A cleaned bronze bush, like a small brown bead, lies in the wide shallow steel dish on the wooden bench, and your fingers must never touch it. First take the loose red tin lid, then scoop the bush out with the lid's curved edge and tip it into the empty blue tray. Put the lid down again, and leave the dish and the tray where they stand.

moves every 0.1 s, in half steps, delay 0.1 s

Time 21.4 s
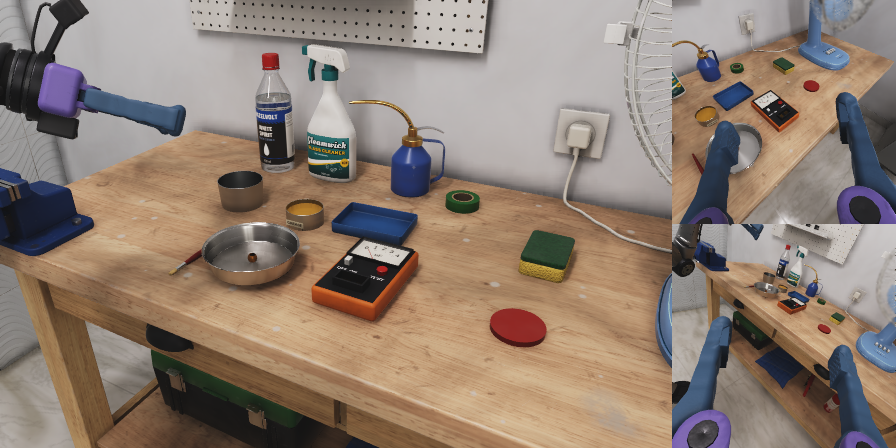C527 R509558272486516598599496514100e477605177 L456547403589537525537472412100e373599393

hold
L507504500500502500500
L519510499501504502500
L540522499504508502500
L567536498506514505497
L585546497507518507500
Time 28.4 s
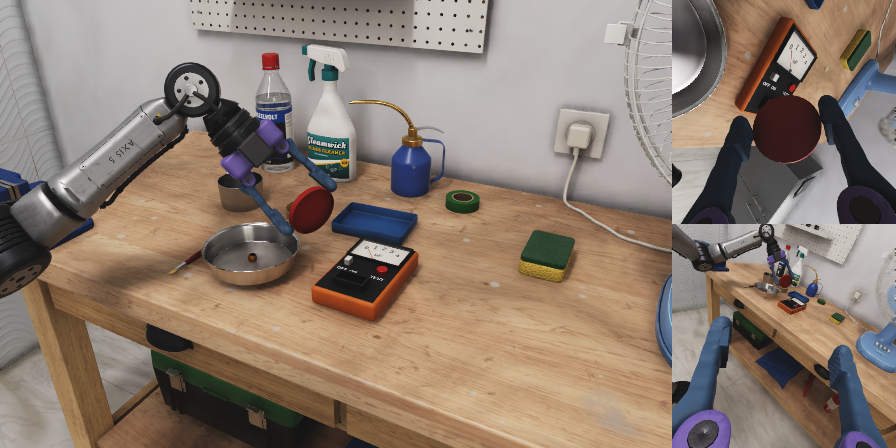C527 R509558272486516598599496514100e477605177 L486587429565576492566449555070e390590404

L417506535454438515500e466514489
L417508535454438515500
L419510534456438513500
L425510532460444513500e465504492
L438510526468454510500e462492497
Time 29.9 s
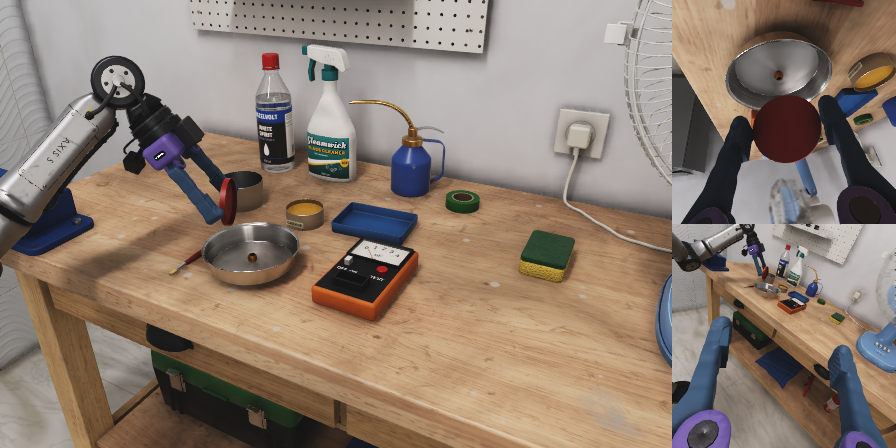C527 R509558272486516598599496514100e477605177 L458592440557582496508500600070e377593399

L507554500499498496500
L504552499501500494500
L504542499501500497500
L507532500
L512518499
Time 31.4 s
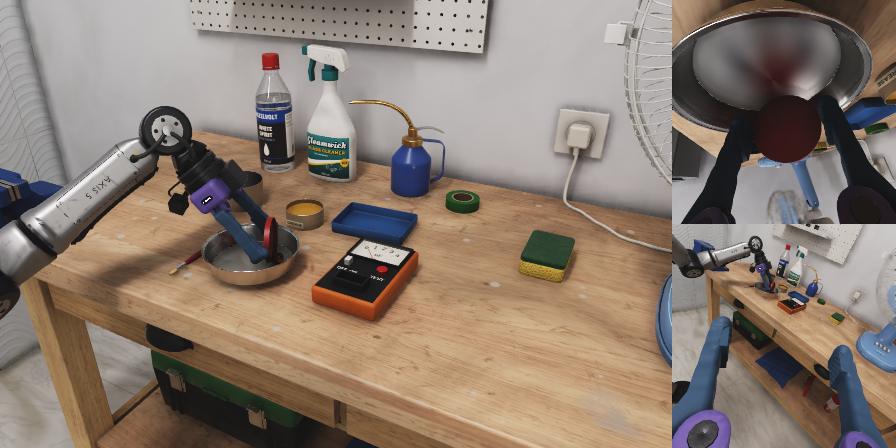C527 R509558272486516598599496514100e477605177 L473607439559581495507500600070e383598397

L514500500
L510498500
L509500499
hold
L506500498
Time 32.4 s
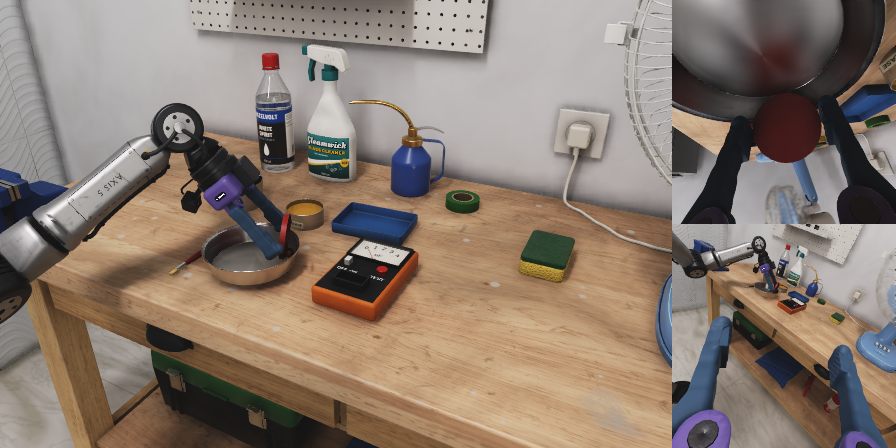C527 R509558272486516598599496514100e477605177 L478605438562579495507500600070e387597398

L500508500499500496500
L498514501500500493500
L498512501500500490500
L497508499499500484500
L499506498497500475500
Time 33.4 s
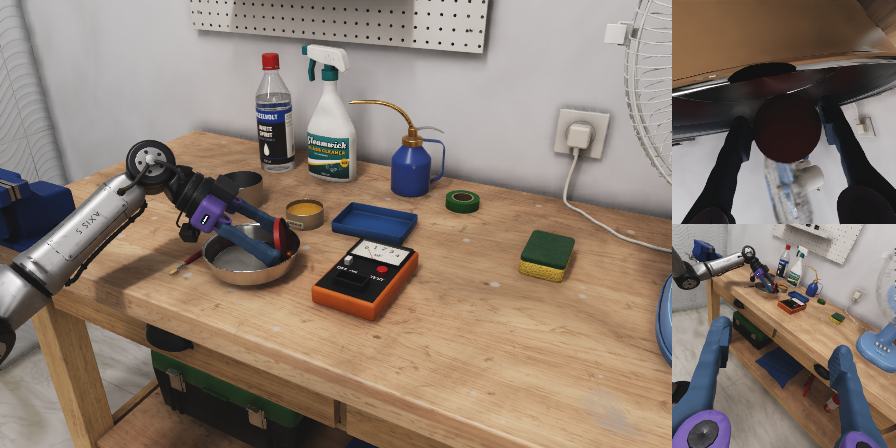C527 R509558272486516598599496514100e477605177 L477608438584554494507500600070e384609386

L507486500499500477500
L506480498497500475500
L504480499497500475500
L500478500497500478500
L496474501499500481500
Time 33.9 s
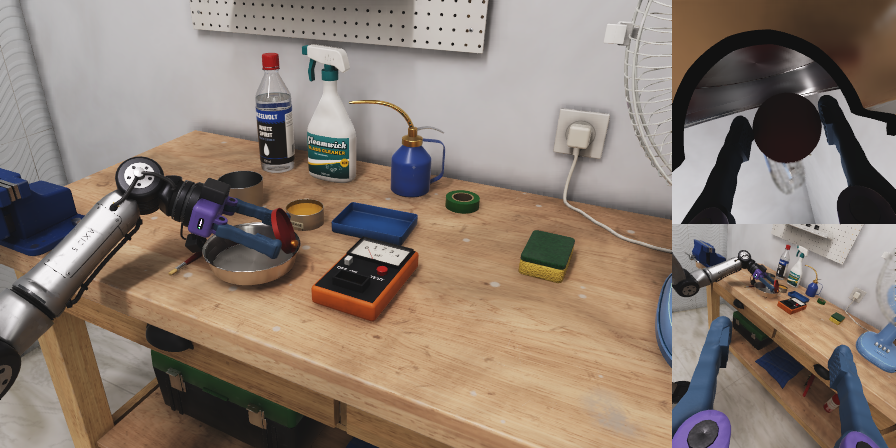C527 R509558272486516598599496514100e477605177 L478602438594532493508500600070e388615379

L493472500499500488500
L494472499500500493500
L496476501
L498482501
L498490501
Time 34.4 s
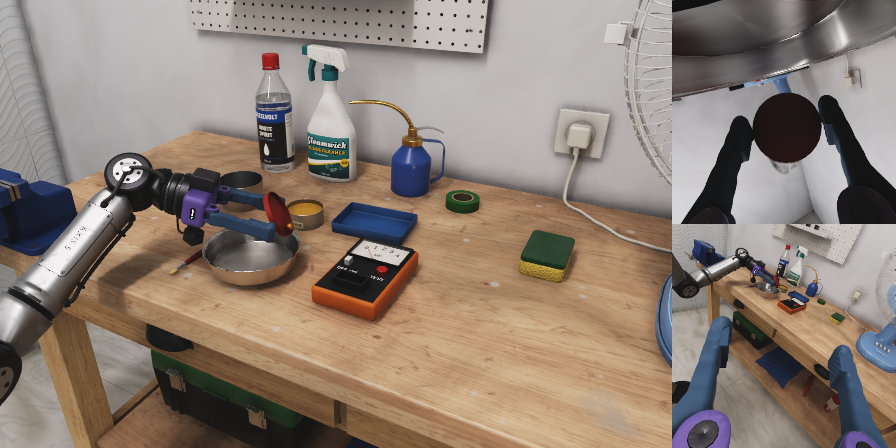C527 R509558272486516598599496514100e477605177 L477596438596526493507500600070e388615378

hold
hold
hold
L505494504
L511488512500498500500
L520482525500496500500
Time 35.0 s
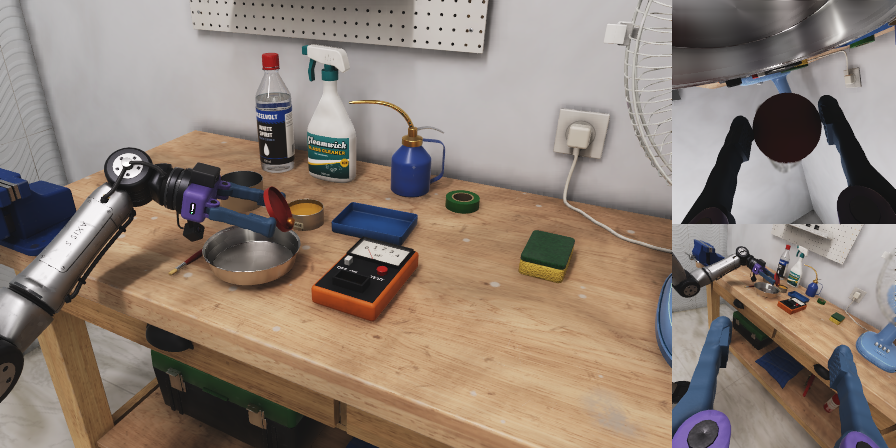C527 R509558272486516598599496514100e477605177 L478594439596526493507500600070e388614380

L529478538500494500500
L539478553500492500500
L545482566500492500500e548466538
L551492574500490500500
L554504575499490503500
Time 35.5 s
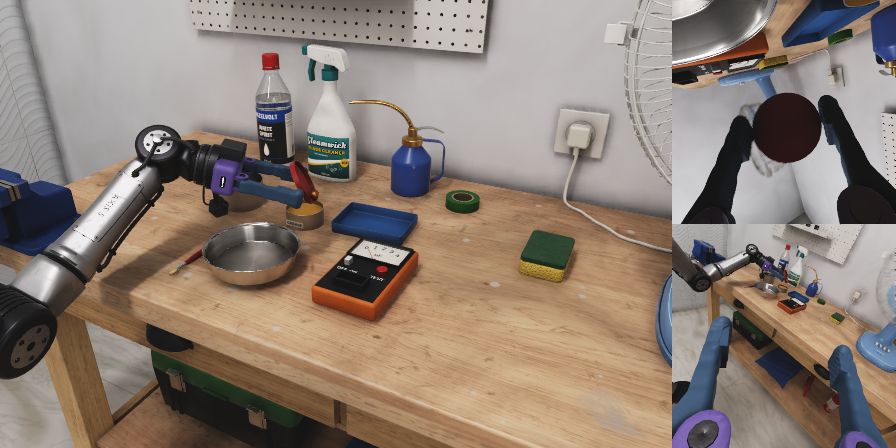C527 R509558272486516598599496514100e477605177 L488589453597525498502500600070e396607388

L550516570499490506500
L549524561500490507500
L546536546501492512500
L543544531500494514500
L539548517501496519500
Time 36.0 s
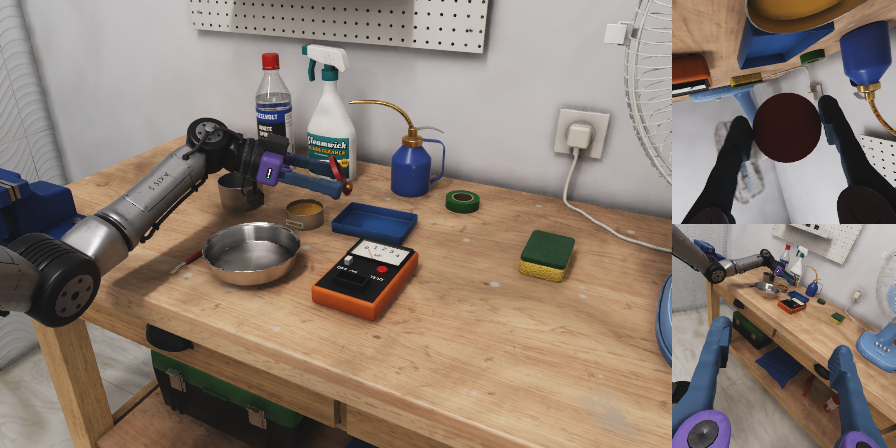C527 R509558272486516598599496514100e477605177 L502597470594534505494501600070e411594398

L532550507500498522500
L524544503498500526500
L517534500497500531500
L512524499499500534500
L510516500499500534500
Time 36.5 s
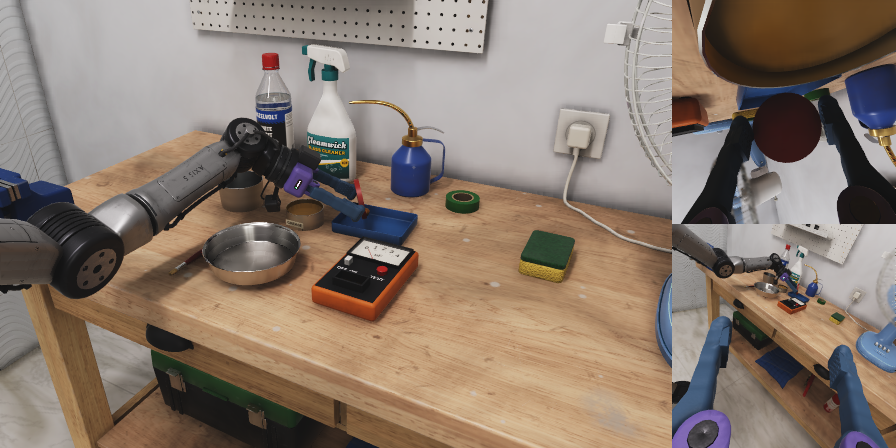C527 R509558272486516598599496514100e477605177 L509607471582557505494500600070e419585402

L508508502498500536500
L507502500497500534500
L506500498498500528500
L504500499499500523500
L503500501500500517500
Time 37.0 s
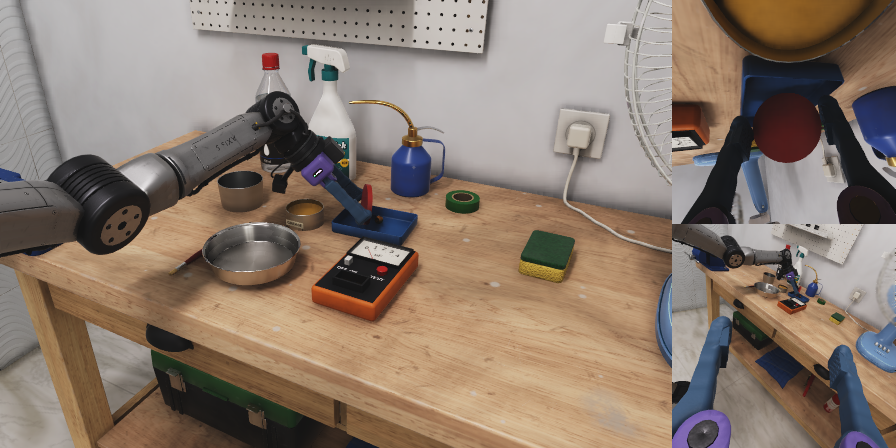C527 R509558272486516598599496514100e477605177 L510609471563578504493501600070e429570404

L503498501500500510500
L500498500501500504500
hold
hold
hold
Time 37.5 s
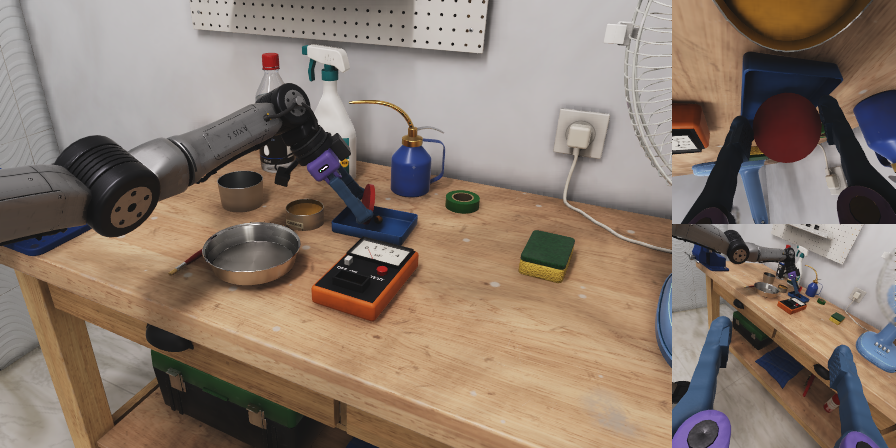C527 R509558272486516598599496514100e477605177 L511608471559581504494500600070e432567404

L500492500
L497482499
L495468496502504503500
L496458491506510505500
L507456478515522504500
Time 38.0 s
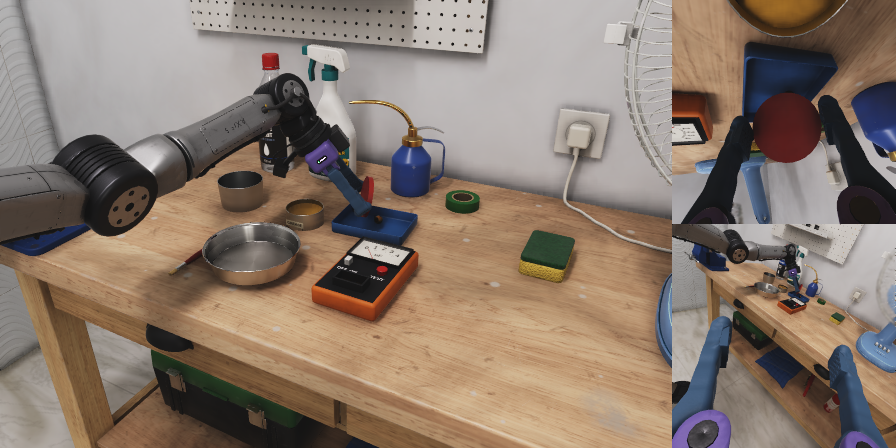C527 R509558272486516598599496514100e477605177 L510603471558582504496499600070e431567404

L518462466523536501500e501516494
L530470452533550499500
L541480443540560499500
L543486439543564499500
L545486438545566498500
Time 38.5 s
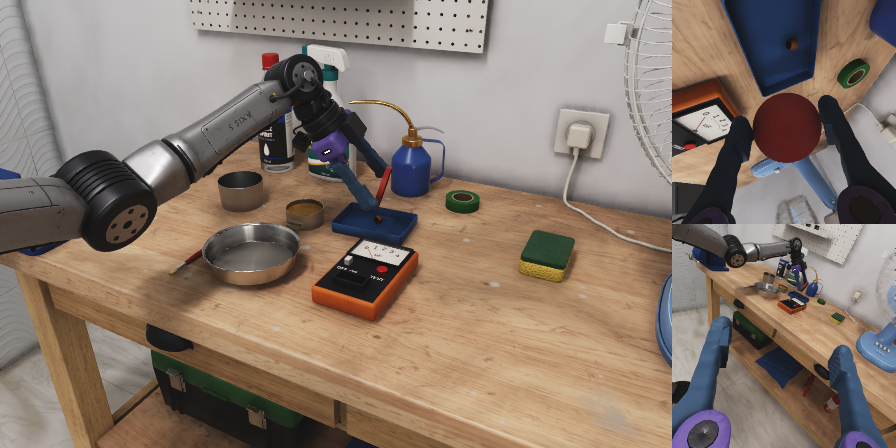C527 R509558272486516598599496514100e477605177 L517595459558581503537470588070e430571403

L545490438545564498500
L545492438545564498500
L545494438547564497500
L543496439547564497500
L543498439547564497500
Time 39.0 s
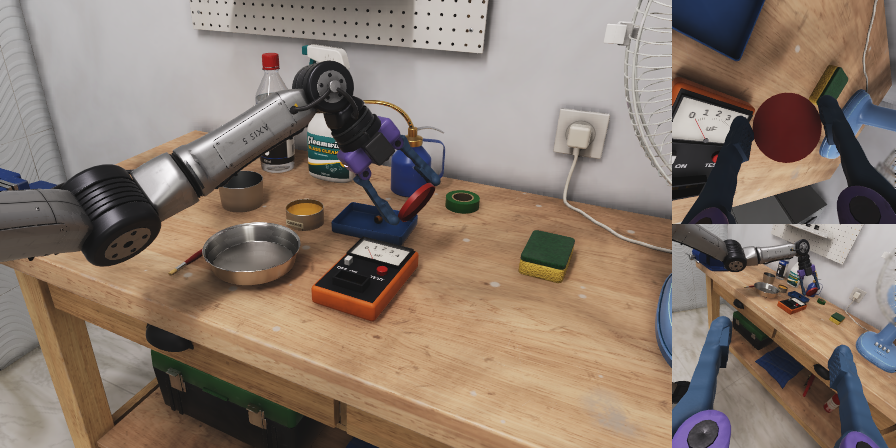C527 R509558272486516598599496514100e477605177 L531592440561579502577440523070e432575400

L545500438547564497500
L545504438547564497500
L545506438548562496500e519510482
L545510438548562496500
L545514438549562498500
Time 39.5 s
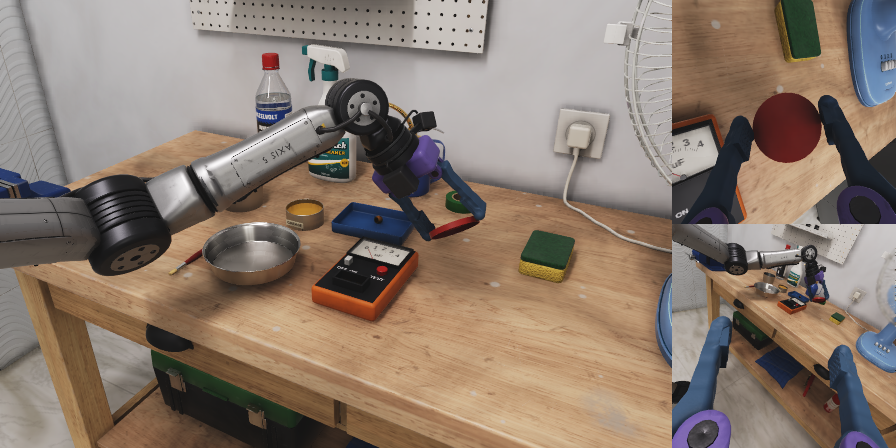C527 R509558272486516598599496514100e477605177 L542593424564577501569443456070e436577397

L543518439551562496500
L543520439550562495500
L543524439550562495500
L542528442548558496500
L537536448541550496500
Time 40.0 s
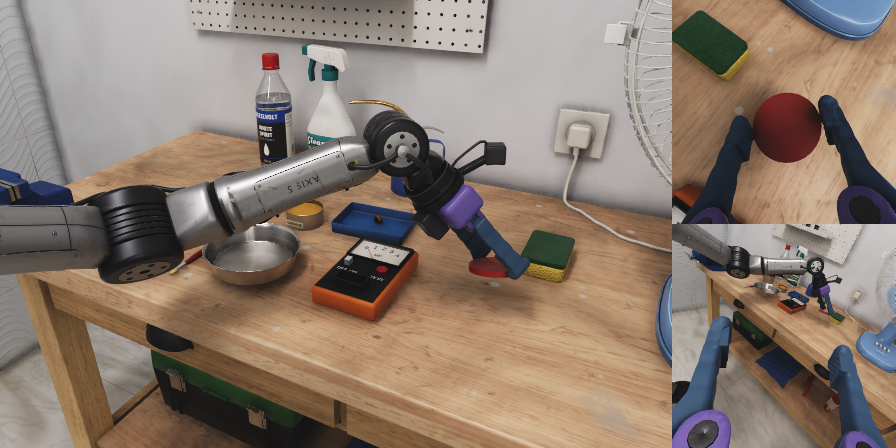C527 R509558272486516598599496514100e477605177 L555599407566575499525477406070e441577393

L528542459534540496500
L518548473522526497500
L510550486512514499500
L504544495
L500532500
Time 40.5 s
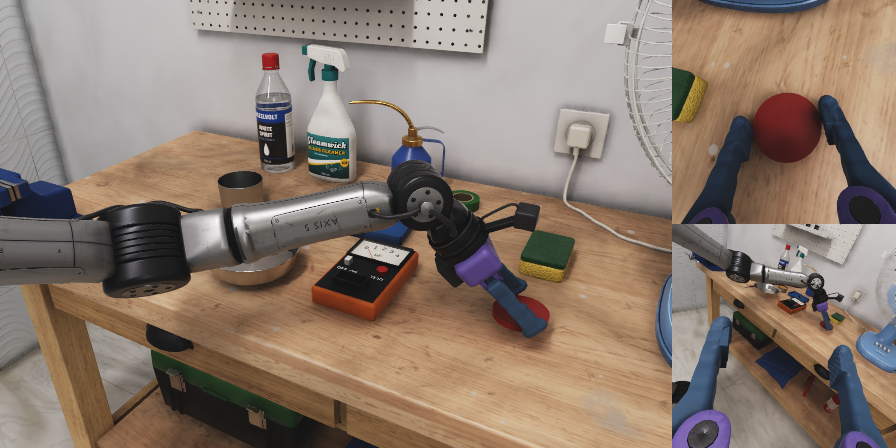C527 R509558272486516598599496514100e477605177 L560611399567575498498500400070e445580388

L498520501
L500510500
hold
hold
hold
hold
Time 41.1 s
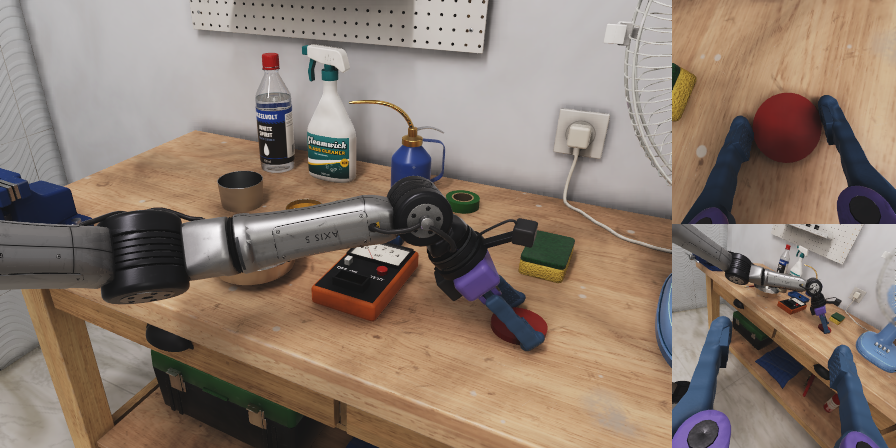C527 R509558272486516598599496514100e477605177 L560615399567574498498500400070e445582387

L500500500500500500519
hold
hold
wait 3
L498496501
L497490499
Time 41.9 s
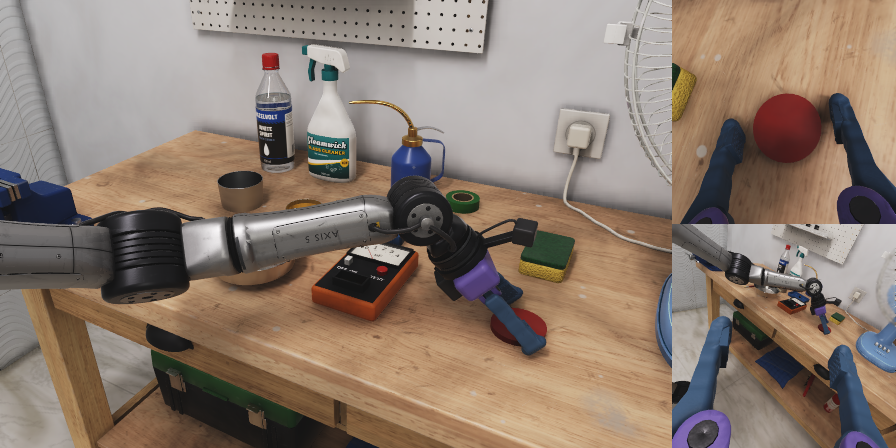C527 R509558272486516598599496514100e477605177 L560615399567574498498500400089e445582387

L496478501
L491464501
L484450501500500500503
L474438501
L462432502500500500507e474494525
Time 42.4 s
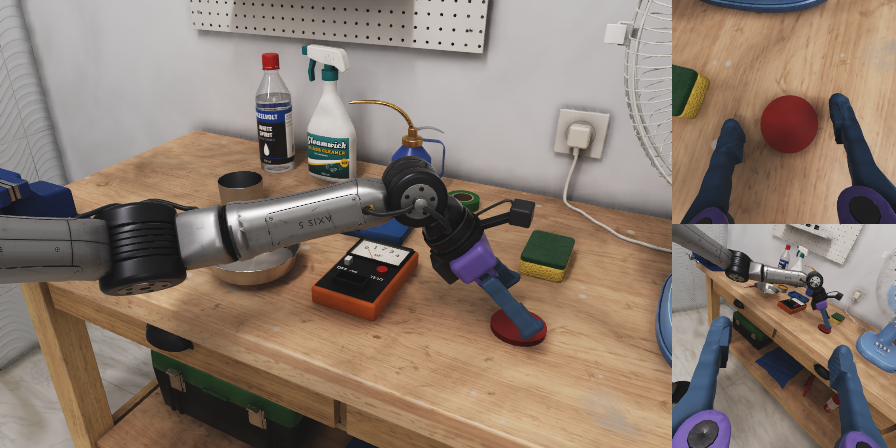C527 R509558272486516598599496514100e477605177 L558607399567574499498500400089e443580390

L454430500
L452436501500502500503
L455442502
L464456501
L477474501
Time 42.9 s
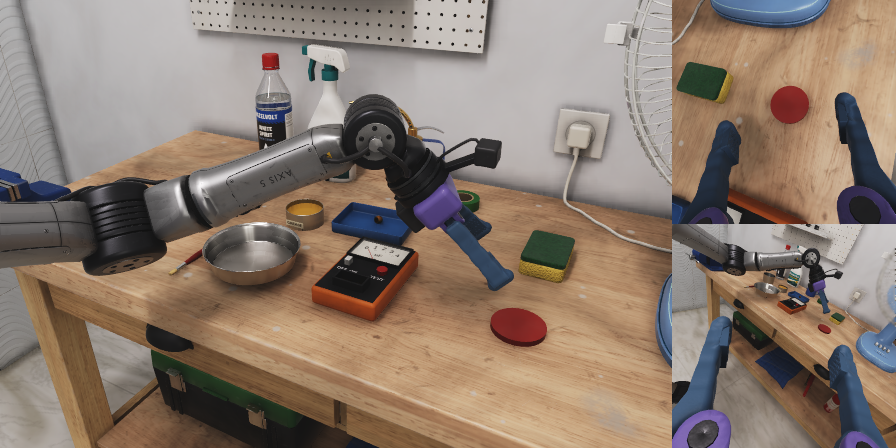C527 R509558272486516598599496514100e477605177 L545588399567574499498500400099e433577399

L488488501
L497494499
L500498500
hold
hold
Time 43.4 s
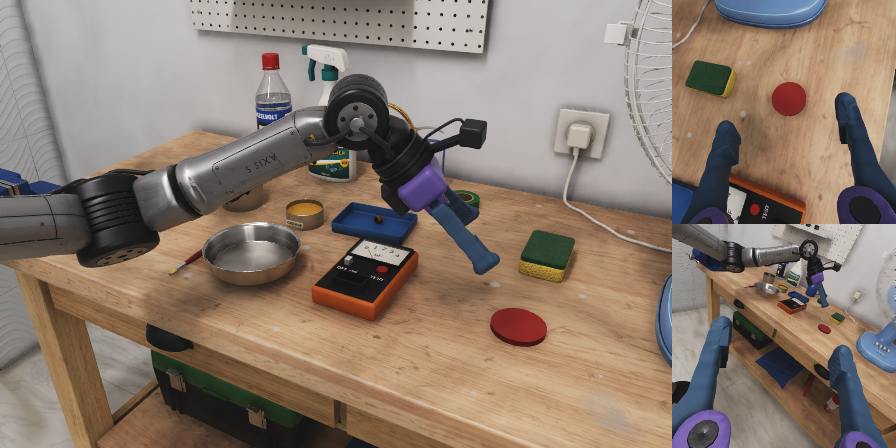C527 R509558272486516598599496514100e477605177 L543585399567574498497500400099e432576400

hold
L500500500
hold
hold
hold
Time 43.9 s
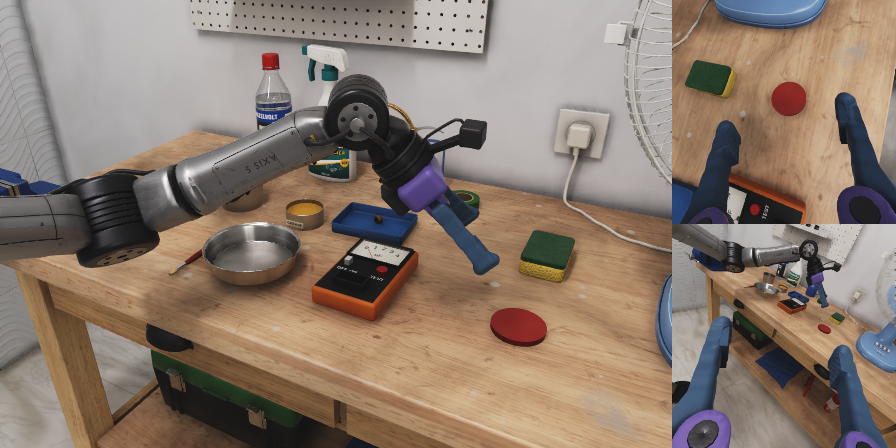C527 R509558272486516598599496514100e477605177 L543585399567574498497500400099e432576400

hold
hold
hold
hold
hold
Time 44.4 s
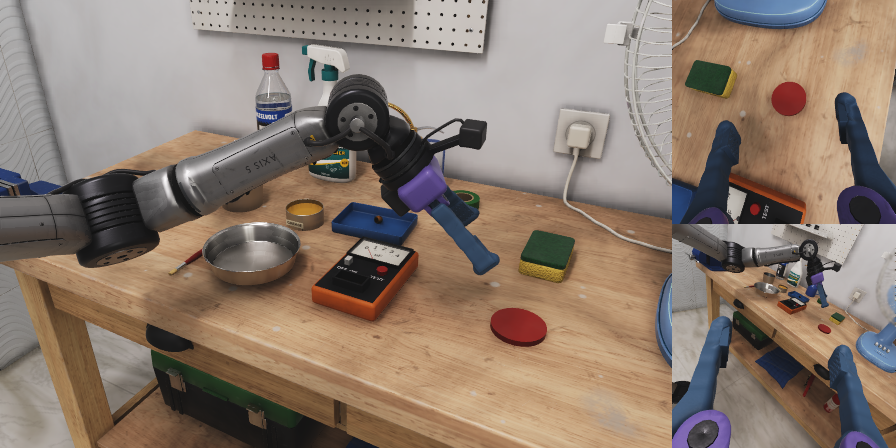C527 R509558272486516598599496514100e477605177 L543585399567574498497500400099e432576400

done
